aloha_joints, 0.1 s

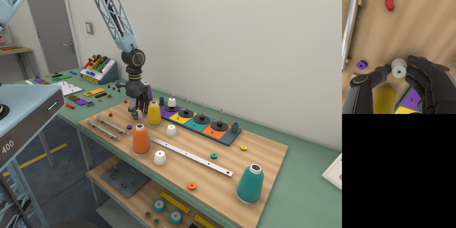R joints -62 41 -10 118 17 22 -35, 397 461 40, 1 0 -100, 28 96 1, 38, tips 0 -31 176, 30 29 178, 0 30 178, -30 29 178. Torso joints 592. Base. Camera 531 -416 526, 3 87 -49, 100 -3 2
[-1.084, 0.723, -0.172, 2.053, 0.299, 0.380, -0.608, 0.25, 0.000, -0.031, 0.176, 0.030, 0.029, 0.178, 0.000, 0.030, 0.178, -0.030, 0.029, 0.178, 0.592, 0.000, 0.000, 0.000]

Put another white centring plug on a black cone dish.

[-1.079, 0.729, -0.167, 2.053, 0.300, 0.372, -0.611, 0.14, 0.000, -0.030, 0.175, 0.030, 0.030, 0.178, 0.000, 0.029, 0.178, -0.030, 0.030, 0.178, 0.592, 0.000, 0.000, 0.000]
